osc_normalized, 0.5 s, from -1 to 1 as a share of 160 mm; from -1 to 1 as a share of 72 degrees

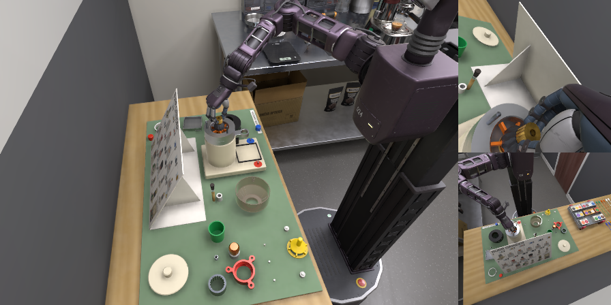R 516 -213 1039, 0 -1 -100, 91 41 0, 16, tips 13 25 104, 20 54 105, 4 54 105, -8 34 49, -18 34 44. Base. Camera 595 539 1665, -10 -68 -73, -99 17 -2

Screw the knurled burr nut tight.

[0.001, 0.002, 0.006, 0.001, -0.006, -0.715, 0.98, 0.000, 0.000, 0.000, -0.001, -0.007, 0.000, 0.000, 0.000, 0.000, -0.003, 0.009, -0.016, -0.002, 0.007, -0.007, 0.000, 0.000, 0.000]
